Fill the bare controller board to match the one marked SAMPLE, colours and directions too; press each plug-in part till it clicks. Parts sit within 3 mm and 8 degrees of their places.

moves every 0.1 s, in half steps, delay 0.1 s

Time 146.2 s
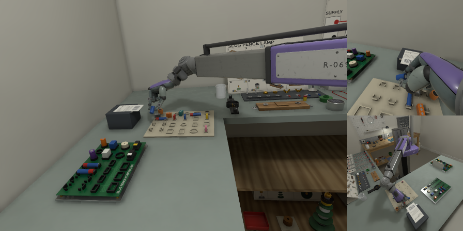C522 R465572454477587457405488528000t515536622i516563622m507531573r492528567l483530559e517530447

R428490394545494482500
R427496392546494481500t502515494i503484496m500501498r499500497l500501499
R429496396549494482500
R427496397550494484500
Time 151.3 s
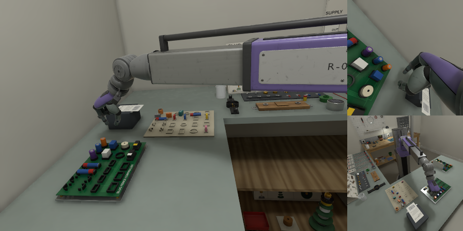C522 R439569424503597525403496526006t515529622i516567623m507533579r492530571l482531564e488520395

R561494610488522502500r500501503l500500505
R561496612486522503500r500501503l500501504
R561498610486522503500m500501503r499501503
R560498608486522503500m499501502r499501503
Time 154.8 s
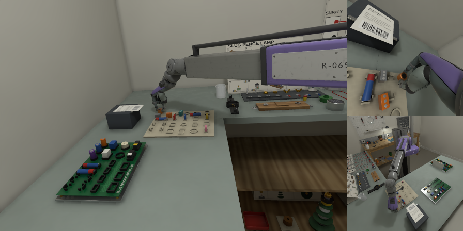C522 R473587486500600500421500561006t515532622i515570623m506536587r492531578l482532570e513534452

R502494499t502514495i502489498m500498496r500499496l501499497
R500478494t502516494i502485497m500498496l502499496
R498464482m500498496r500499496l502500496
R488460449t502513495m500498496r500499496l502500496
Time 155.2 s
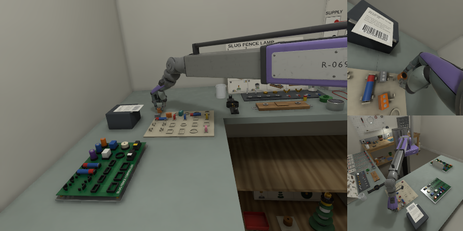C522 R473583484500600500421500561001t515535621i515569622m506534583r492530575l483531566e512531450

R477464413m500498496r500499496l501499496
R470472387m500499496r500499496l501499496
R467482378t501513495m500499496r500499496l500499496
R466490374m500499496r500499496
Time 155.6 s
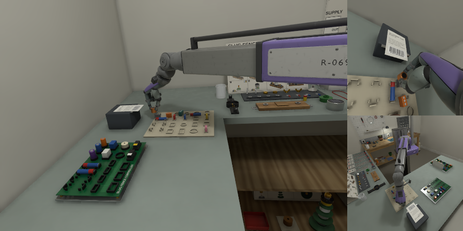C522 R466577462500600500421500561000t515535621i515569622m506533578r492529570l484530561e508526430

R466496374m500499496r500499496l500500498
R465498372m500499496r500499496l501501498
R466498374
R466496374m500500497r500500497l500501499
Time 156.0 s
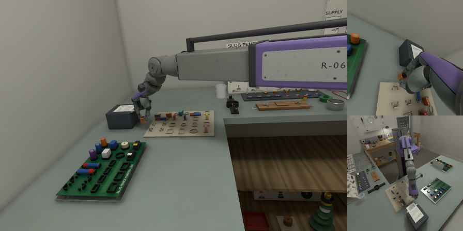C522 R458577435500600500421500562000t515535621i515569622m507532573r492528566l484531557e503526405

R466498374
R465498372
R466498376m500501498r500501498
R470498386
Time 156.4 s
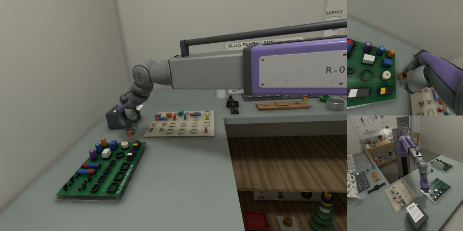C522 R450577407500600500421500562000t515535621i515569622m507532571r492528565l483531557e497525381

R476502404
R484512438
R494520472
R499514492
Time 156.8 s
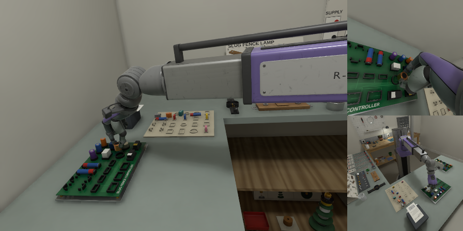C522 R446580393500600500421500561000t515535621i515569622m507533570r492529564l483531557e494528369

R502504499
hold
hold
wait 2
R503498503
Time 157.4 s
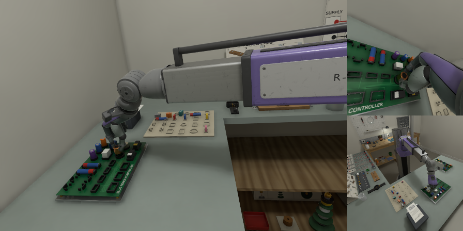C522 R446580392500600500421500561000t515535621i515569622m507533570r492529564l483531557e494528369

hold
hold
hold
R506500498502500506500
R509502497501500510500
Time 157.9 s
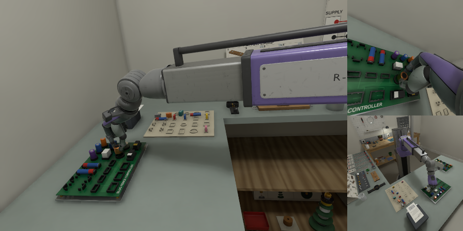C522 R446580393500600500421500561000t515535621i515569622m507533570r492529564l483531557e495529369

R508502497501500508500
R504502499
R502508499
R502514499
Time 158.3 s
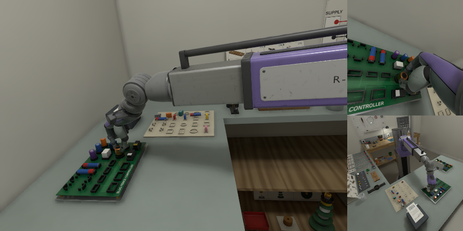C522 R447582392495600501421496561000t515535621i515569622m507533570r492529564l483531557e497531368

hold
R503502501
hold
hold
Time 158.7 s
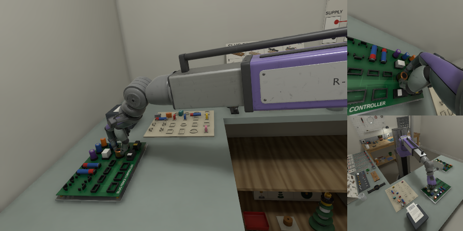C522 R447583392495600501421496561000t515535621i515569622m507533570r492529564l483531557e497532368

R503504501t502516494i503482496
R502508499t503525488i504472491m500500501
R502514499t503526488i504471491
R501520502
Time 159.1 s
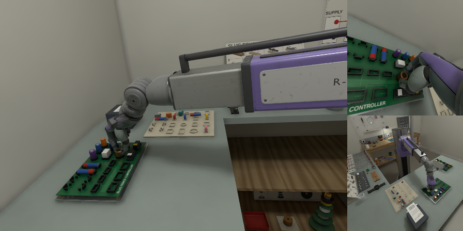C522 R447584392495600501421495561000t515536621i515568622m507533570r492529564l483531557e497533368

R501520502
Rt504526487m500500499
hold
hold
R498504505t502513495i503485497
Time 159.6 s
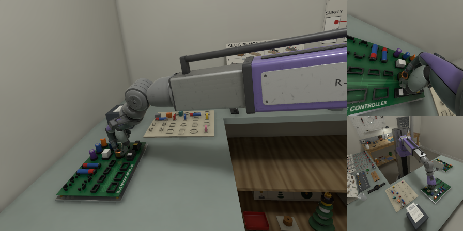C522 R447585392495600501421495561000t515537620i515569623m507532570r492529564l483531557e497533368

R496494506t500499500i500499500m500500501r500500501
R496494506i499501500r500500501
Rt500501499r500500499
Ri500502500r500500499
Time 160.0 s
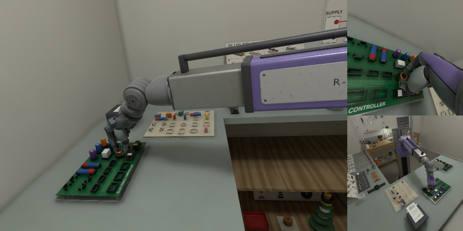C522 R447584392495600501421496561003t515532621i515569623m507532570r492529565l483531557e497532369

R501494502t500503499i500501500
R501480502t500504499i500499500
R505468507500498500500t500503499i500499500
R517474536500492500500i499500500
